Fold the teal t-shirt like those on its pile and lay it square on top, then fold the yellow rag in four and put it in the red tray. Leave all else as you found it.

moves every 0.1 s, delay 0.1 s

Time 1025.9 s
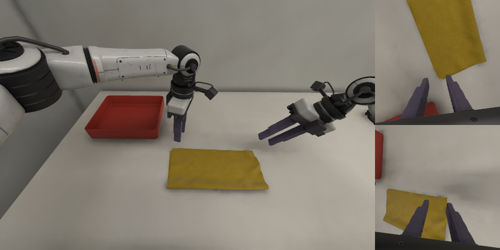C545 R565602336450585516585552491041e623561256 L488602341492600495475493403040e432525302 E500545

hold
hold
hold
R500500497500500498500 L501500500500492500503
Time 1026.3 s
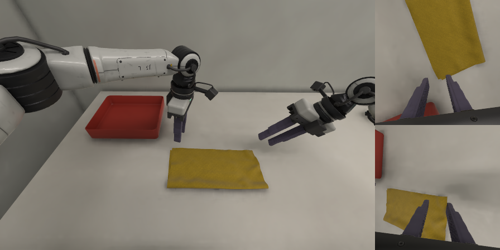C545 R565602336450585516585552491041e623561256 L488602341492600495475493403040e432525302 E500545

R500501495501499495504 L502500500500485501504
R498501490501499494500 L504501499500482501500
R498501486500499494506 L506501500500482501500
R496501482500499495500 L507500501500482501500
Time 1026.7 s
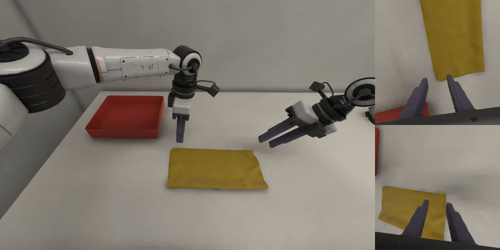C545 R564603332457589516589545493047e624560254 L490603341492599493500493400044e435525302 E500545

R495501480500499495500 L508500500500482502505
R494501478500499494500 L510501500500482502500
R493501476500499494504 L511501501501482501500
R493501476501499495500 L511501501501482501500
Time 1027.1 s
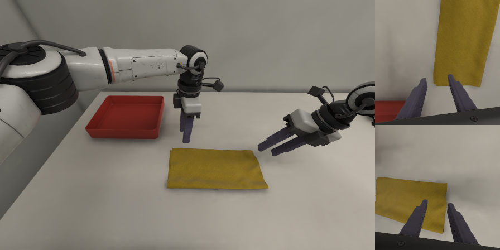C545 R562603322465592517593537494051e626557250 L494603341492599491528493404049e440526302 E500545

R492500476501499495500 L511501500500482501504
R491501478500499495500 L512502500500482501500
R491501480500499495505 L512502501501482501500
R491501482500499495500 L511501501501482501500
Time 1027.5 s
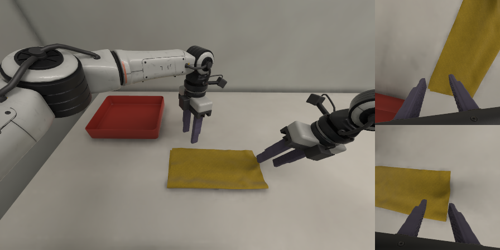C545 R558604312472594518595529496056e628555247 L499603341493599489553494415053e446527302 E500545

R491501485500499494500 L511501500500482501504
R489501488500498494500 L511502499500482501500
R487502490500498494503 L511503499501483501500
R484503490500499494500 L510504499501483501500
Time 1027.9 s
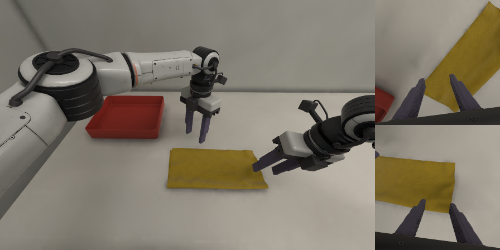C545 R553604307480596518598521498059e626558252 L504604341494599487574496433057e450528301 E500545

R482504490500499493500 L511504498500483501503
R481505492500499493500 L512505498500483501500
R480506492501499494504 L512506497501483501500
R480506493501499494500e479509526 L511507497501483501500
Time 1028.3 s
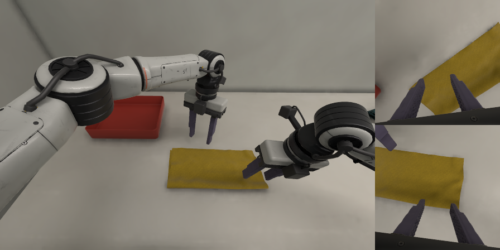C545 R545606303490598518599511499063e617565263 L508606340496599487589497455060e454530300 E500545

R479506494500499494500e479503529 L511507496500483501503
R480506497500499494500e479499529 L511508497500482501500
R481506498501499494500e477498528 L510508497500482501500
R480507500e480495523 L510507497501483501500
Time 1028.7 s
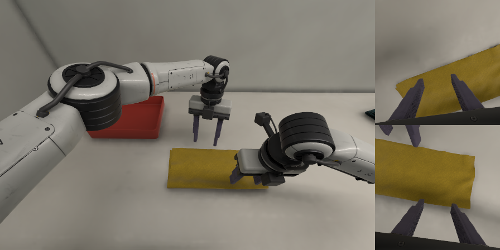C545 R536609301499598519600501501063e608565275 L513610338498599486598499481063e458532299 E500545

R479509503500500499500e483495519 L509507497501484501500
R478511506e484495517 L508508495500489500500
R477512507e482496516 L508510495500495500500
R478511508e482501513 L508510495500498500500
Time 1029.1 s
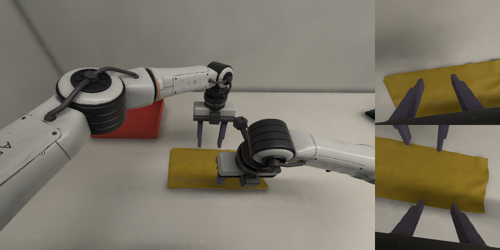C545 R527614303500598519600499501063e600563283 L517613337500599486600500497063e460534299 E500545

R481510508e483504510 L508510494500498500500
R486507506 L505508496500498500500
R491504505 L503505497500498500500
R495503502 L502503499
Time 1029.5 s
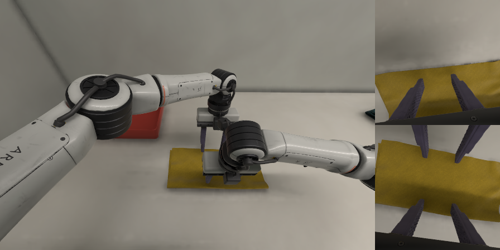C545 R520617306500598519600500501063e594564287 L520617335500599486600500501063e461536298 E500545

hold
R500500500 L500500500
hold
hold
hold
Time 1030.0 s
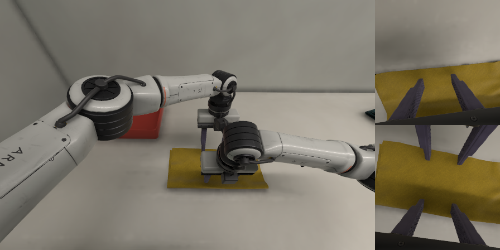C545 R520617306500598519600500501063e594565287 L520617335500599486600500501063e462536298 E500545

R500503500 L500503500
R500507500 L500507499
R500510500 L501510499
R499510500 L501510500
R499508500 L501509500
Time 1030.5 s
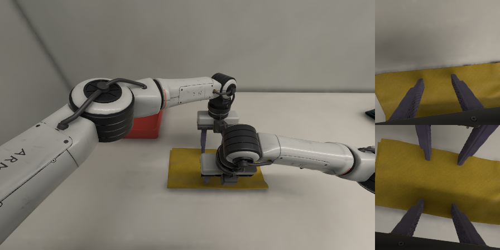C545 R520620306500598519600500501063e594566286 L520620334500599486600500501063e462538298 E500545

R500506500 L501507500
R500504500 L501504500
R500503500 L500502500
L500502500
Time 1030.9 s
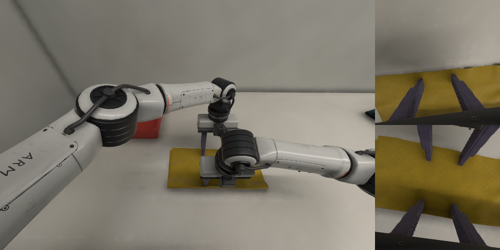C545 R520622306500598519600500501063e594567285 L520623334500599486600500501063e463540298 E500545

hold
hold
R501501500500500500494 L500502500500500500493
hold
R500502500
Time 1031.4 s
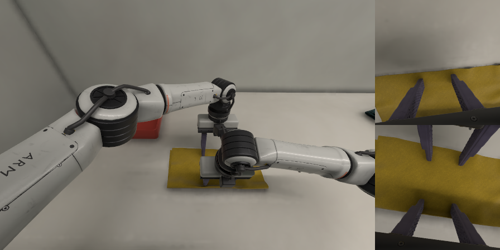C545 R520623306499598520600501501063e594567285 L520623334500599486600500501063e463540298 E500545

L500502500500500500504
R500501500
hold
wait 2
L500502500500500500497
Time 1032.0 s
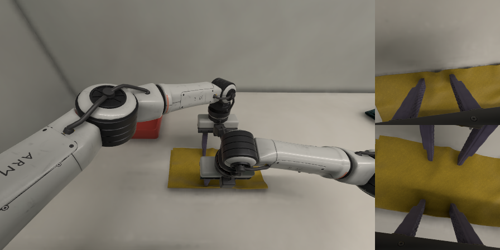C545 R520623306500598520600500501057e594567285 L520623335500599487600500501057e463540298 E500545

hold
hold
L499502500499500500509
hold
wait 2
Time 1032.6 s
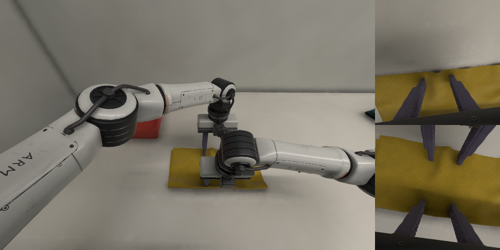C545 R520623306500598520600500501057e594567285 L520623335501599486600500501054e463540298 E500545

hold
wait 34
R500501500500500500490 L500502499500500500492
hold
L500502500500500500491
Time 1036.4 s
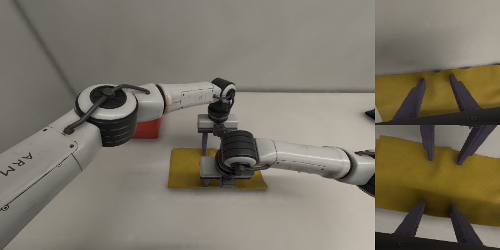C545 R520623306500598520600500501057e594567285 L520623334501599486600500501056e463540298 E500545

hold
hold
hold
R500502500499500500492 L500502500500500500491
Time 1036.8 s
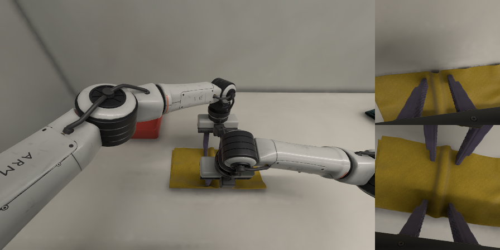C545 R520623306500598520600500501047e594567285 L520623335501599486600500501047e463540298 E500545

hold
R500502500500500500497
hold
R500502500500500500493 L499502500499500500490
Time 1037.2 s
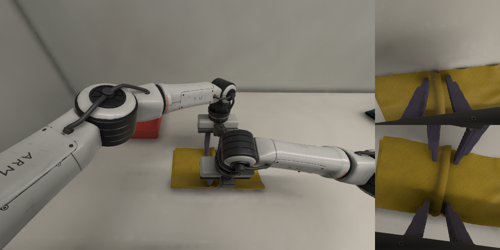C545 R520623306500598519600500501036e594567285 L520623335501599487600500501038e463539298 E500545

hold
hold
hold
R500502500500500500490 L500503499500500501492
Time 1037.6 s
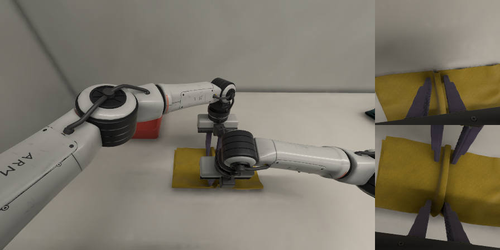C545 R520623306500598519600500501029e594567285 L520623335501599486600499501028e463540298 E500545

hold
hold
hold
R501502500499500500492 L499502500500500500490
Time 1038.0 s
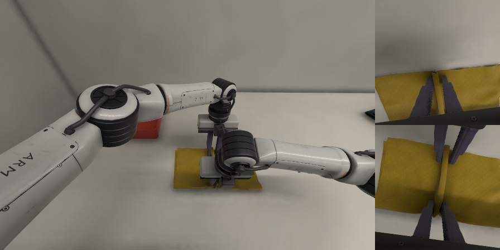C545 R520623306500598520600500501019e594567285 L520623335500599486600500501020e463540298 E500545

hold
hold
R501502500500500499500
R501502500500500499494 L499502500499500500494
R501502500500500500494 L499502500499500500494
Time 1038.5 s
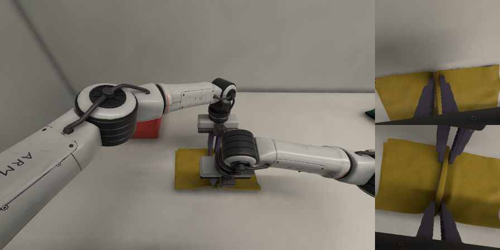C545 R520623306500598519600500501009e594567286 L520623334500599487600500501010e463540298 E500545

L500502500500500500495
L500502500500500500495
L500502500500500500495
hold
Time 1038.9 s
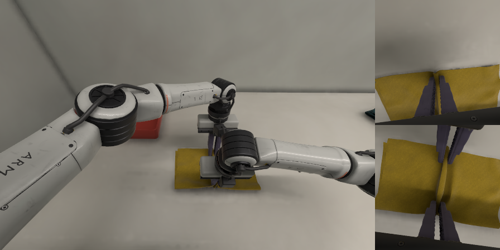C545 R520623306500598519600500501009e594567285 L520623334500599486600500501010e463540298 E500545

hold
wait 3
R500496500 L500495500
R500488499 L500488499
R500481499 L499481499
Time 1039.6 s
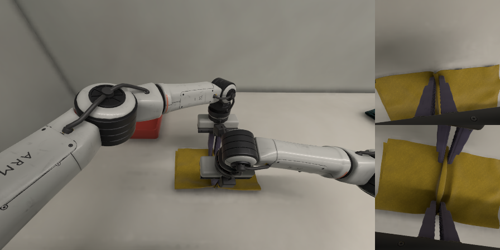C545 R520621306500598519600500501008e594566286 L520621334500599487600500501010e462538298 E500545

R499478499e499484508 L499478499
R499476499e499475511 L499476499
R499474499e498470512 L499474499
R499471499e499467511 L499471498
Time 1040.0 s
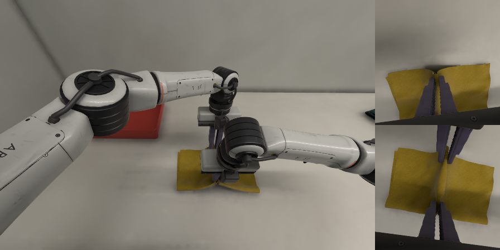C545 R519611305500598519600500501008e594557290 L520611334500599487600500501010e459532299 E500545

R498470498e499465510 L499470498
R498470498e498467508 L498470498
R498471499e498467506 L498471498
R498472499e498470504 L498472499
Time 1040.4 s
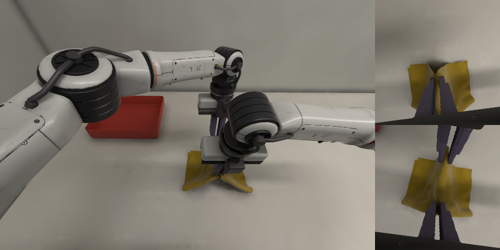C545 R519598305500598519600500501008e593542294 L519598333501599487600500501010e457524299 E500545

R498473498e497473503 L497473499
R498475499e497474502 L497475499e498493500
R498477499e497479501 L498478498e501487498
R498481499e496486501 L498481499
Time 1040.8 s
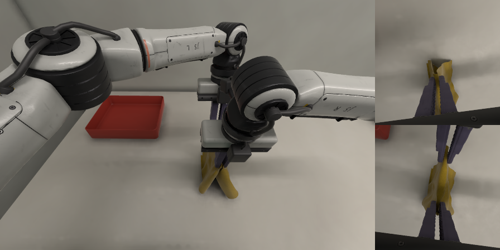C545 R518586304500598519600500501008e592531294 L518586332501599486600500501010e456518298 E500545

R498485499e497485500 L499484499
R499491500e499488499 L499492500
hold
L500500500
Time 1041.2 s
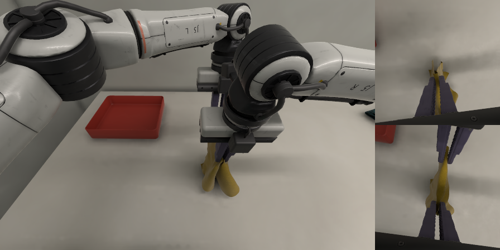C545 R517581304500598519600500501008e592527294 L518581332501599486600500501010e456516298 E500545

hold
hold
hold
hold
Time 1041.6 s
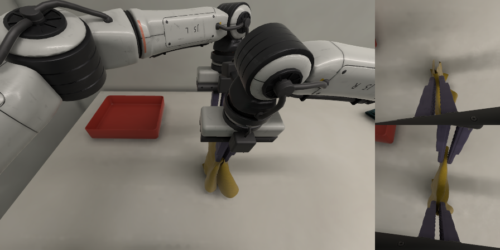C545 R517581304500598519600500501008e592527294 L518581332500599486600500501010e456516298 E500545

hold
hold
hold
hold
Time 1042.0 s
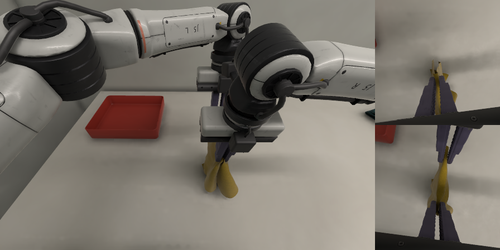C545 R517581304500598519600500501008e592527294 L518581332500599486600500501010e456516298 E500545

hold
hold
hold
hold
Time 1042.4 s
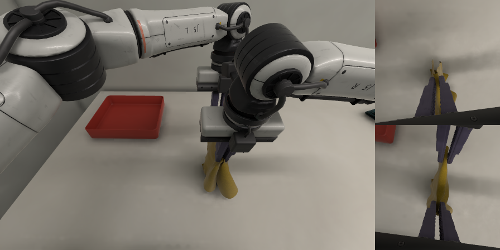C545 R517581304500598519600500501008e592527294 L518581332500599486600500501010e456516298 E500545

hold
hold
hold
hold
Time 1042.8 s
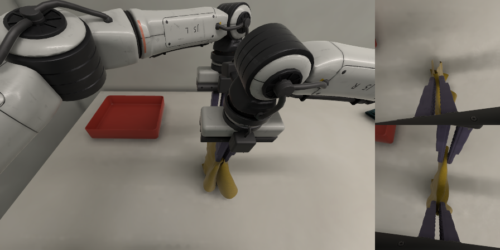C545 R517581304500598519600500501008e592527294 L518581332500599486600500501010e456516298 E500545

hold
hold
hold
L500500500500500500520
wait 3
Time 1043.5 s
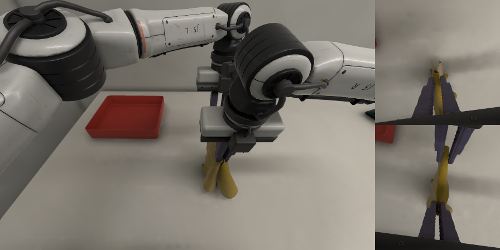C545 R517581304500598519600500501008e592527294 L518581332500599486600500501030e456516298 E500545

hold
hold
L500496501
R500499500 L499488504
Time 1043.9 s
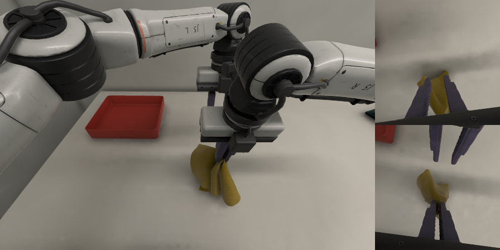C545 R517581304500598519600500501008e592527294 L518580332500599486600500501030e457515297 E500545

R500498500 L498481506500500500503
R500496500 L497476507
R501495499 L492477507
R501494499 L484482504501501499500
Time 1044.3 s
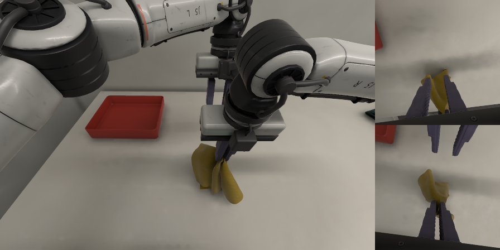C545 R517580304500598519600500501008e592526294 L516571335500599486600500501033e459512296 E500545

R501494499 L474487502502502497500
R500494499 L462490501502502496500
R501495499 L455492501502502497500
R501495500e502492498 L454495501502502497500
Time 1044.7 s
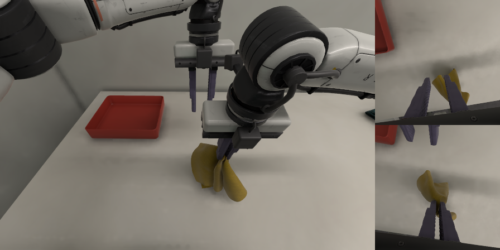C545 R518577303500598519600500501008e592525294 L501566336505599490600495498033e438507298 E500545

R502495500500497499500e503489497 L456497500502502497500
R501496502499490499500e505491496 L458499498503504498500
R500497503498484500500e508496495 L460500495504506499500
R501496504498482500500 L460501492504506499500
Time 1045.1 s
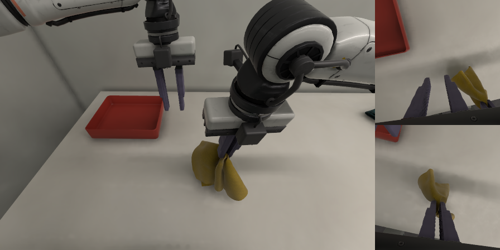C545 R518576304498598518599500514008e594521292 L482566335508600495599492491033e416506295 E500545

R501495504499482500500 L459502489504506499500
R500495505498483499500 L457502486504507499500
R500495505498483499500 L457502484504507499500e455503476
R501495505498482499500 L457502481504506499500e456504472
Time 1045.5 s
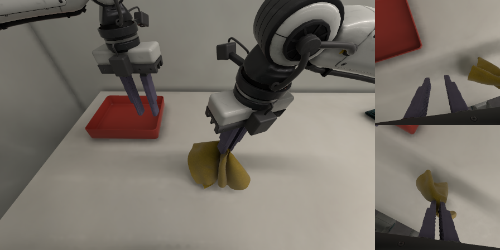C545 R518573306494599514592500540008e596522291 L463567329510599502598491481033e395507285 E500545

R501494506498482499500 L457503479504506499500e457508469
R500494506497482498500 L458503478504506499500
R500494506497482498500 L459503478503506499500
R501494506498483498500 L461503478503506499500
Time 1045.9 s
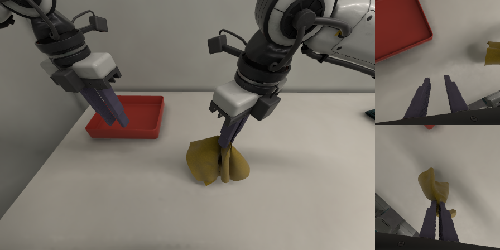C545 R519571309493599508577500564005e595523292 L445568319513599508595490471033e377512270 E500545

R501493507498483498500 L464503478504506499500
R501493507498482497500e493490502 L466503479504506499500
R501493508498482497500e493486501 L468503480504506499500
R501492508499482497500e493488501 L472502482504506499500
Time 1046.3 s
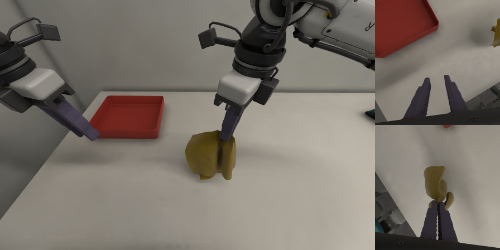C545 R519568312496600503557500582005e593520293 L430569310516598514592490462033e364521253 E500545

R501493508498482497500e492488501 L476502484504506499500
R501493508498483496500e492484500 L481501487504506499500
R501492508499483496500e492482499 L485501490504506499500
R501492508500482496500e492484499 L490501493504507499500
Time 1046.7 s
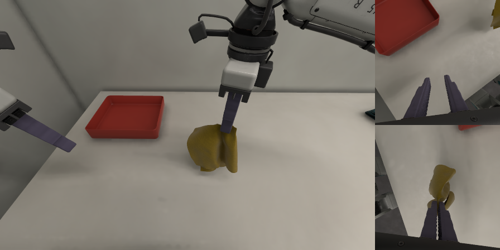C545 R520564315501600500533500594004e589513293 L421570304519596519588492453033e359528239 E500545

R501493508499482496500e490483499 L495501496503506500500
R501494509499482496500e489484499
R501494509500482496500e489483498 L499500500500500500500
R501494509500482496500e490486498
